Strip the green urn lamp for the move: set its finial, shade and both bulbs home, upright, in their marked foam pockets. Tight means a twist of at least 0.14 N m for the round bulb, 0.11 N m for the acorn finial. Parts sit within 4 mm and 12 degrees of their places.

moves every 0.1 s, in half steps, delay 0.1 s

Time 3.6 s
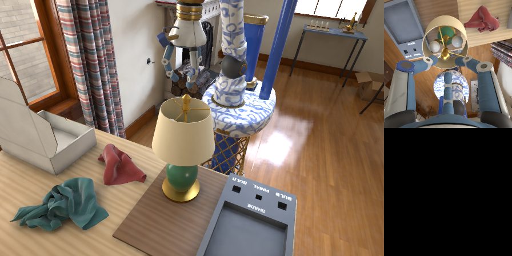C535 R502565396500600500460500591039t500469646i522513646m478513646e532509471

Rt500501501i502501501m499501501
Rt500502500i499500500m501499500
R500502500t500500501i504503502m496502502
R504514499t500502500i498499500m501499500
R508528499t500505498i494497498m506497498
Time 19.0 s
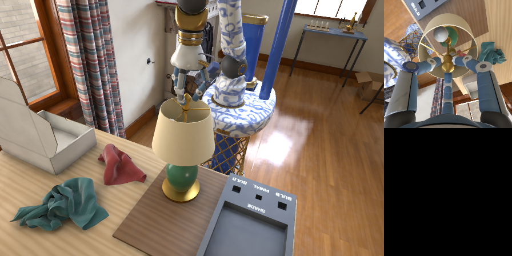C535 R504577396500600499400500503032t500476646i521512646m479512647e531509473

R500500500500610500500
R500500500500610500500e504500499
R500498502500610500500
R498500502500610500500
R502500500500602500500
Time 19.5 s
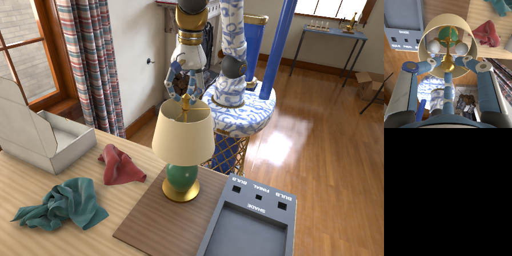C535 R503577396500600499449501586033t500476646i521512646m479512647e533508472

R502500500500564500500
R500498500500522500500
hold
R500500500
Rt500502500i499499500m502498500
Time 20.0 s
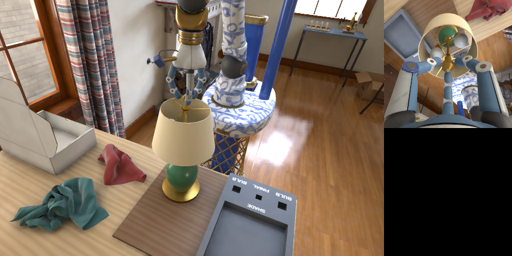C535 R504577396501600499486501599032t500476646i521512646m480512647e534508472

Rt500505500i497498500m504497500
hold
Rt500505500i497498500m504498500
R500500500500492500500t500505500i497498500m505498500
R500500500500454500500t500499500i497498501m505497500
R498500500500414500500t500501499i499500500m502499499
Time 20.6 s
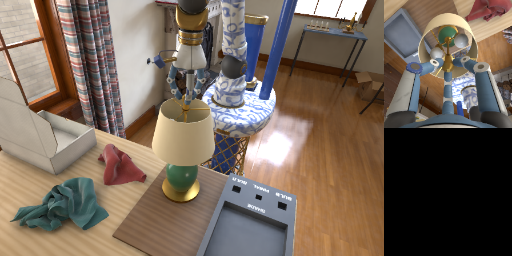C535 R504577396501600499472501596022t500481647i518510647m484509648e534508472

R498500500500394500500t500506497i495497497m506497496
R498500500500390500500t500510496i490494494m512495493
R500500500500390500500t500512495i487492493m516493492e487502506
R500498500500390500500i488493494
R498498500500390500500t500510496
